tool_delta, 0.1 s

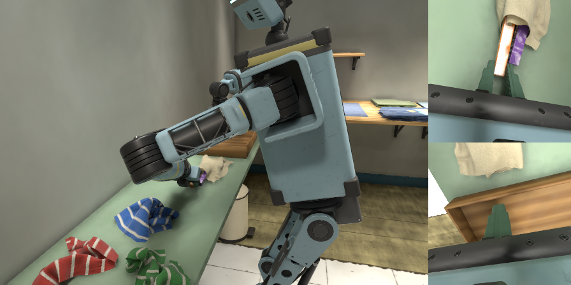R 15 429 1395, -1 100 1, -96 -1 28, 0. L -100 527 1067, 20 73 65, 96 0 -29, 18. Base. Camera 548, -1 32 95, 100 3 0

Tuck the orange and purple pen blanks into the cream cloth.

L499500500500500500515 B500500500
